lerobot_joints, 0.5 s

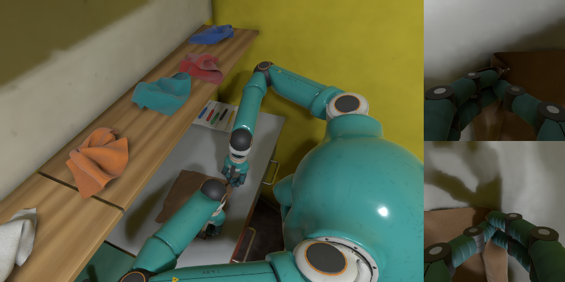R joints 94 54 -84 131 73 -79 -80, 357 -98 855, 12 1 -99, -99 1 -12, 0, tips 0 -8 146, 12 2 147, -12 4 147. L joints 96 56 -88 131 -108 77 99, 363 107 855, 14 0 -99, 99 0 14, 0, tips 0 8 146, 12 -5 147, -12 -3 148. Torso joints 451. Base. Camera 141 428 1659, 34 -61 -71, -91 -42 -7
{"right_j1.pos": 93.8, "right_j2.pos": 54.0, "right_j3.pos": -84.3, "right_j4.pos": 130.6, "right_j5.pos": 73.1, "right_j6.pos": -79.2, "right_j7.pos": -80.5, "right_grip.pos": 0, "right_thumb_x.pos": 0.0, "right_thumb_y.pos": -7.9, "right_thumb_z.pos": 146.0, "right_index_x.pos": 11.5, "right_index_y.pos": 1.7, "right_index_z.pos": 147.3, "right_middle_x.pos": -11.5, "right_middle_y.pos": 3.6, "right_middle_z.pos": 147.1, "left_j1.pos": 96.4, "left_j2.pos": 55.6, "left_j3.pos": -87.6, "left_j4.pos": 131.0, "left_j5.pos": -107.6, "left_j6.pos": 76.8, "left_j7.pos": 99.0, "left_grip.pos": 0, "left_thumb_x.pos": 0.0, "left_thumb_y.pos": 7.7, "left_thumb_z.pos": 145.9, "left_index_x.pos": 11.5, "left_index_y.pos": -4.8, "left_index_z.pos": 147.0, "left_middle_x.pos": -11.5, "left_middle_y.pos": -3.2, "left_middle_z.pos": 147.7, "t1.pos": 450.9, "forward.pos": 0.0, "left.pos": 0.0, "turn_left.pos": 0.0}

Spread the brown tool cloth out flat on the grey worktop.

{"right_j1.pos": 92.9, "right_j2.pos": 53.4, "right_j3.pos": -86.4, "right_j4.pos": 127.5, "right_j5.pos": 70.7, "right_j6.pos": -76.8, "right_j7.pos": -82.4, "right_grip.pos": 0, "right_thumb_x.pos": 0.0, "right_thumb_y.pos": 0.3, "right_thumb_z.pos": 142.5, "right_index_x.pos": 11.5, "right_index_y.pos": -5.2, "right_index_z.pos": 144.1, "right_middle_x.pos": -11.5, "right_middle_y.pos": -3.9, "right_middle_z.pos": 143.8, "left_j1.pos": 95.5, "left_j2.pos": 54.8, "left_j3.pos": -89.6, "left_j4.pos": 127.7, "left_j5.pos": -109.4, "left_j6.pos": 74.5, "left_j7.pos": 97.2, "left_grip.pos": 0, "left_thumb_x.pos": 0.0, "left_thumb_y.pos": -1.2, "left_thumb_z.pos": 142.0, "left_index_x.pos": 11.5, "left_index_y.pos": 2.1, "left_index_z.pos": 144.1, "left_middle_x.pos": -11.5, "left_middle_y.pos": 4.5, "left_middle_z.pos": 144.3, "t1.pos": 450.7, "forward.pos": 0.1, "left.pos": 0.1, "turn_left.pos": 0.0}
